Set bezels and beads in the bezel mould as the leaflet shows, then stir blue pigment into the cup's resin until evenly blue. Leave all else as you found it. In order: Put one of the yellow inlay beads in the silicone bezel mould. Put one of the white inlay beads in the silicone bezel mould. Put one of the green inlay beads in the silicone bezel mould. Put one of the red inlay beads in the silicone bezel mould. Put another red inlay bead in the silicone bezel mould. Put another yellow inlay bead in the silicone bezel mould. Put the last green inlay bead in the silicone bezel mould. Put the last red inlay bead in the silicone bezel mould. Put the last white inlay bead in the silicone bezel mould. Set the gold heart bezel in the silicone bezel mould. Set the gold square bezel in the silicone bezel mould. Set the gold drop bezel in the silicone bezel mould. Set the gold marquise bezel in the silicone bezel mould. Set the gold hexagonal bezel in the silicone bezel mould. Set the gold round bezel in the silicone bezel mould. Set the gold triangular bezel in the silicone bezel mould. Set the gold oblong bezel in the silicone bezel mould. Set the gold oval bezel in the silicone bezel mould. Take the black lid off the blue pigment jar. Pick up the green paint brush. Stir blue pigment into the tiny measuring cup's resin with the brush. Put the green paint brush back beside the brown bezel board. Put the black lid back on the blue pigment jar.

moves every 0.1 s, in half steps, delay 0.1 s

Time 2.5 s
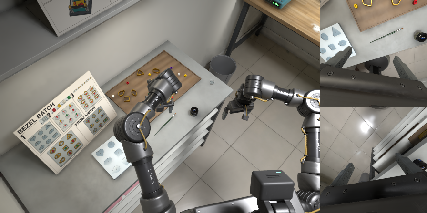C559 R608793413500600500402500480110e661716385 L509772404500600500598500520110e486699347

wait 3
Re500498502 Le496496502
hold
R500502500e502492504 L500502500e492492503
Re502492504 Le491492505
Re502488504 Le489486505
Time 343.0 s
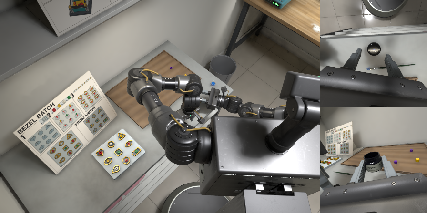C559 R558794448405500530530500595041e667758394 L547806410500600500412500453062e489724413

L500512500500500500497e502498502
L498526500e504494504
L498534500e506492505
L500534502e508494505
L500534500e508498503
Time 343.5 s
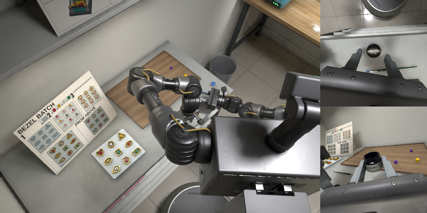C559 R558794448405500530530500595041e667758394 L546810410500600500412500453059e490723413

L500530498e506502503
L500518498
hold
L500500500500500500500
L500500500500500500477
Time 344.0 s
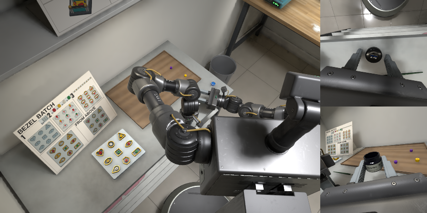C559 R558794448405500530530500595041e667758394 L546815410500600500412500453059e491723414

hold
L500500500
hold
hold
hold
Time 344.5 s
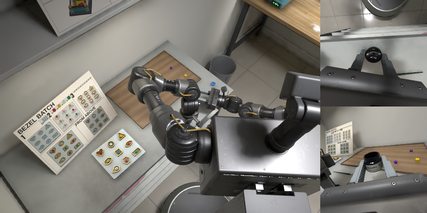C559 R558794448405500530530500595041e667758394 L546816410500600500412500453042e491723414

L500500500500500500492
hold
hold
hold
hold
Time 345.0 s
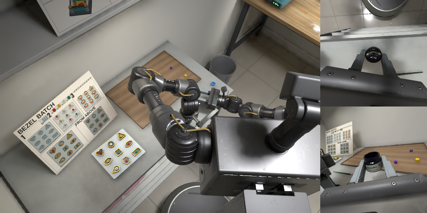C559 R558794448405500530530500595041e667758394 L546816410500600500412500453042e491723414

hold
L498500500
hold
hold
hold
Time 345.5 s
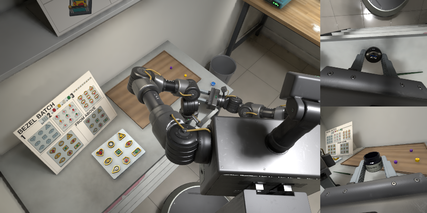C559 R558794448405500530530500595041e667758394 L546816410500600500412500453042e490723414

L500488498
L502472500500498500500e507466513
L503440506500490500500e513424528
L506416515500478500500e517400532
L514404534500448502500e519394530
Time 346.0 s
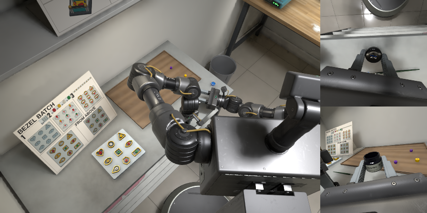C559 R558794448405500530530500595041e667758394 L546808411500600501414501450042e492712418

L520404553498420502500e524400523
L527412565498402500500e524416517
L527424567500400500500e523426513
L527436567500398500500e531434510
L527446567500398500500e527446509
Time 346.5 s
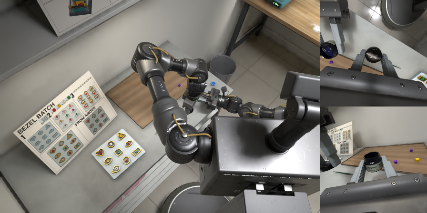C559 R558794448405500530530500595041e667758394 L552787424500600500466500406042e498691422

L527462565500398500500e529472507
L527474565500398500500e533476508
L527484567500396500500e537484508
L527492567502402500500e539496508
L522518553500418500500e535524508
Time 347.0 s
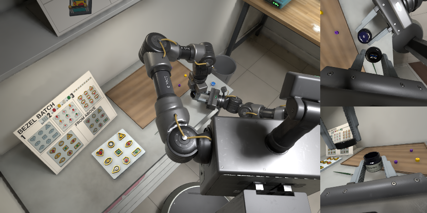C559 R558794448405500530530500595041e667758394 L558779440500600500550500413042e506686424

L516538538500440500500e525536509
L508534521502466500500
hold
hold
hold
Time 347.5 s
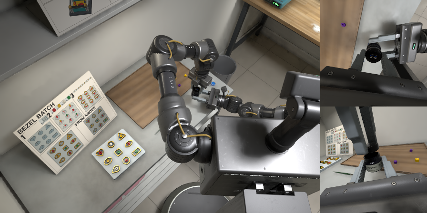C559 R558794448405500530530500595041e667758394 L561785447500600500577500437042e510691425

hold
L500508500
L500516500498500500500
L500520498
L500518498
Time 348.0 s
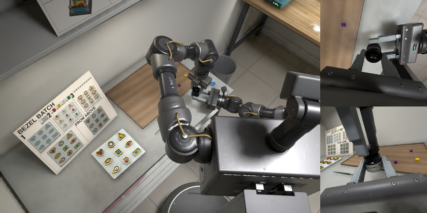C559 R558794448405500530530500595041e667758394 L561787447500600500577500437042e511693425

L500514500
L500510500
L500508500
hold
L500502498
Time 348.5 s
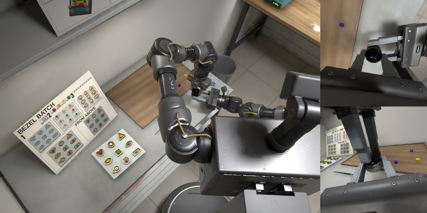C559 R558794448404500530530500596041e667758394 L561789447500600500577500437042e511694425

hold
hold
L498500498500526500500
L498500500500556500500
L498500500500590500500
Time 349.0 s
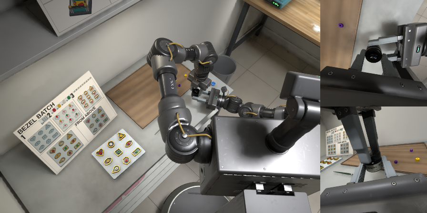C559 R558794448405500530530500595041e667758394 L561789447500600500571500429042e511693425

L500500500500608500500e512472501
L500500498500618500500
L500500498500620500500
L500500498500622500500
L500502498500624500500e520470500
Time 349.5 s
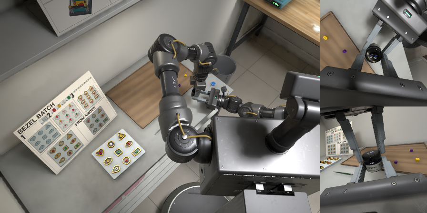C559 R558794448405500530530500595041e667758394 L561789447500600500487500401042e513687425

L500502500500622500500
L500500498500620500500
L500500498500622500500e506494501
L500500498500622500500e502500500
L498502500500622500500e500504500
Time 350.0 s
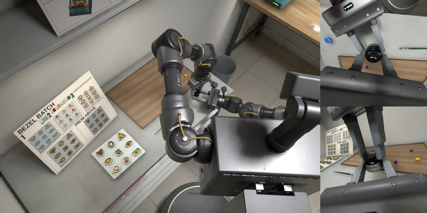C559 R558794448404500530530500596041e667757394 L561789447500600500408500460042e516683425

L498502500500620500500e498506500
L500500500500620500500
L500500498500620500500e500502500
L500502498500622500500
L500502498500624500500e500504500
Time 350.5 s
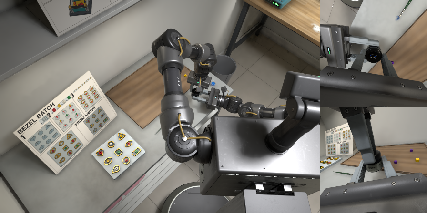C559 R558794448405500530530500595041e667758394 L561790447500600500417500556042e517683425

L498500500500622500500e500502500
L498502500500620500500e492512501
L500502500500610500500
L500502498500598500500e500502500
L498502498500580500500
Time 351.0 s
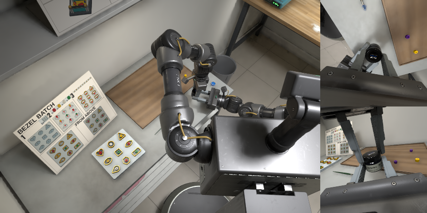C559 R558794448405500530530500595041e667757394 L561790447500600500501500600042e517683425

L500500498498562500500e498502500
L500498500500544500500
L500500498500530500500
hold
hold
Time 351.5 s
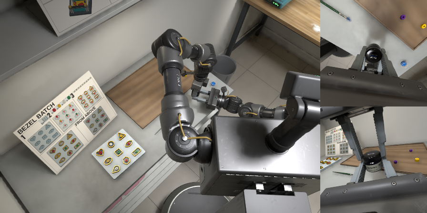C559 R558794448405500531531500595041e667758394 L561790447500600500541499591042e517683425

hold
R500500500500498500522
hold
hold
R500500498 L500500500500500500500
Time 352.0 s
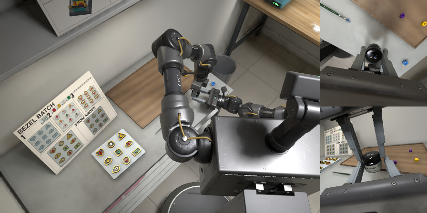C559 R558794448405500531531500595063e667758394 L561790447500600500542500591042e517683425

R506500497
R531500489
R563500481
R584500473
R584500471 L502498500
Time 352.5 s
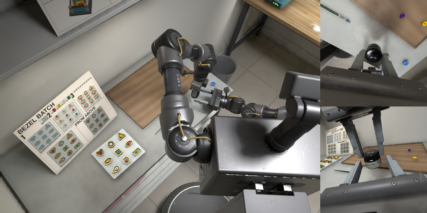C559 R565794446405500530530500595063e677757392 L560790447500600500542500591042e517683425

R555500480
hold
hold
hold
hold
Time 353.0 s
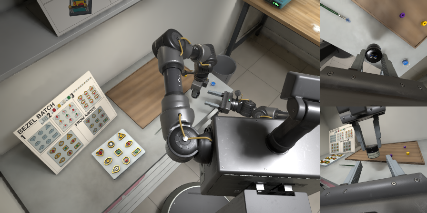C559 R575794443405500530530500595063e684756391 L561790447500600500542500591042e517683425

hold
hold
hold
hold
R532490500 L499504492500466500500
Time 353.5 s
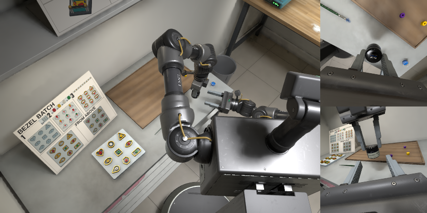C559 R575794443405500530530500595063e684756391 L561790447500600500542500591042e517683425

R566478499 L500508484500432500500
R599470499 L500510478500408500500
R605468498 L501510476500400500500
R599470499 L501512476500396500500
R579474499 L499512476498396500500
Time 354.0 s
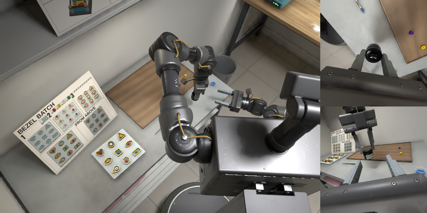C559 R593789443405500530530500595063e701749387 L561792443500600500481500598042e512689425

R544484499e533484490 L499512476498396500500e488526499
R518494500e512492499 L499512476500396500500
L499512476500394502500
L501512476500394502500
L501512476500394500500
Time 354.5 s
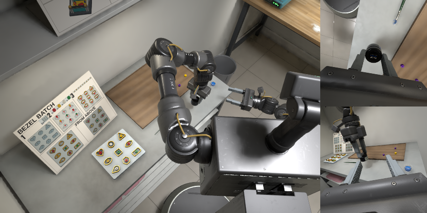C559 R601786443405500530530500595063e706746386 L560795437500600500413500548042e509696424

L499512476500396500500
L499512476500394500500
L498510478500394502500e491526495
L500510478500400502500e492524495
L500510480500410500500e492522495
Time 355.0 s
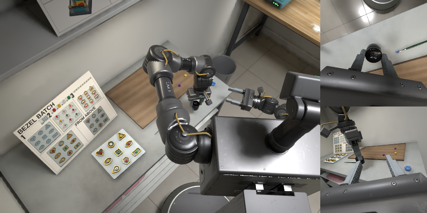C559 R601786443405500530530500595063e706746386 L560798432500600500407500463042e506704423

L500508486500442500500e496514498
hold
hold
hold
L500520500
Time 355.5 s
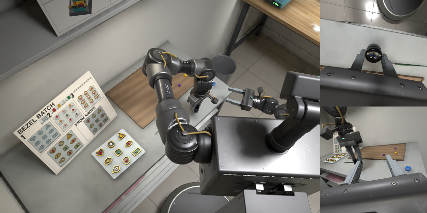C559 R601786443405500530530500595063e706746386 L560799430500600500425500434042e506706423

L500540500
L500552498
L500546500500498500522
L500530500
hold
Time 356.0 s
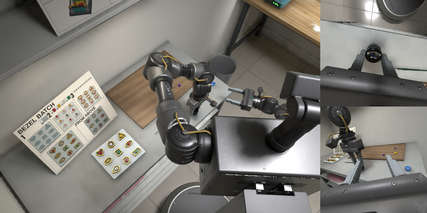C559 R601786443405500530530500595063e706746386 L560809430500600499425499434055e507713422

hold
hold
hold
hold
hold
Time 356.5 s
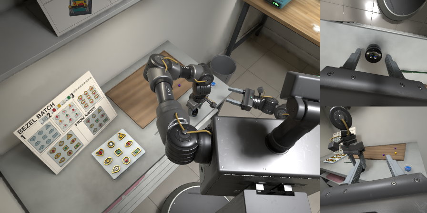C559 R601786443405500530530500595063e706746386 L560809430500600500425500434064e507713422

hold
L500472500
L500442500
L500418502e491436509
L500414500500502500526e495420509
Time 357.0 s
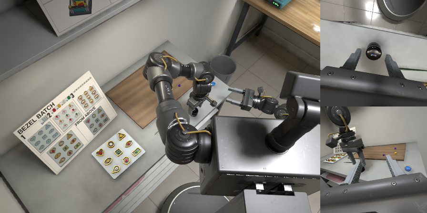C559 R601786443405500530530500595063e706746386 L561802430500600500425500434064e506707423

L500418500e499418508
L500432498500500500500e501428506
L500458498e502454504
L498482500
hold
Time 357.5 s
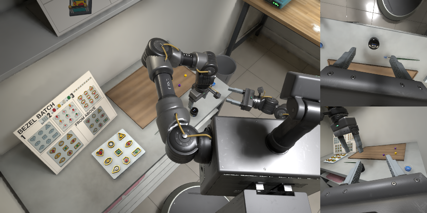C559 R601786443405500530530500595063e706746386 L561787429500600500425500434090e506692424

hold
hold
hold
hold
hold
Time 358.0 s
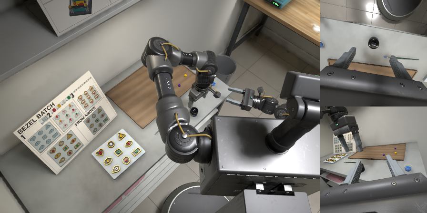C559 R601786443405500530530500595063e706746386 L560787430500600500425500434090e506692424

hold
hold
hold
hold
hold
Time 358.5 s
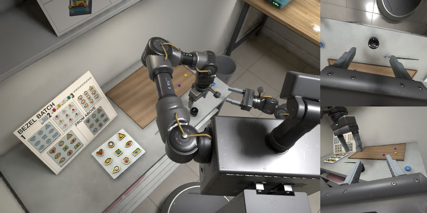C559 R601786443405500530530500595063e706746386 L560787430500600500425500434090e506692424

hold
hold
hold
hold
hold
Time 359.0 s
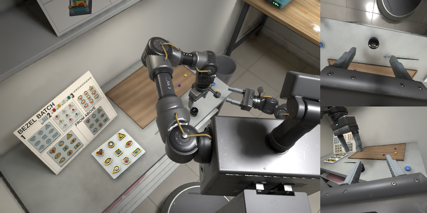C559 R601786443405500530530500595063e706746386 L560787430500600500425500434090e506692424

hold
hold
hold
hold
hold
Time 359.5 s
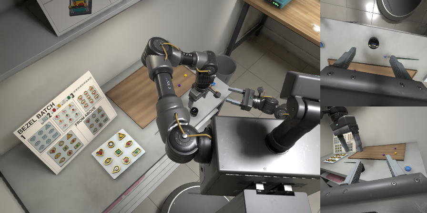C559 R601786443405500530530500595063e706746386 L560787430500600500425500434090e506692424

done
